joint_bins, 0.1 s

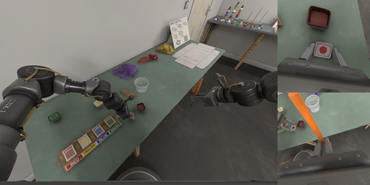R joints 64 72 -61 131 -57 -14 100, 490 -303 199, 51 43 -74, 64 -77 0, 10. L joints 82 23 -113 104 -40 -15 -89, 488 53 17, 12 -40 -91, -95 -31 1, 59. Torso joints 767. Base. Head 0 48. Camera 129 0 642, 67 0 -74, 0 -100 0

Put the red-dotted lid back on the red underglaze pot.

128 128 128 128 128 128 128 0 135 128 127 133 126 130 134 115 128 128 128 128 128 128
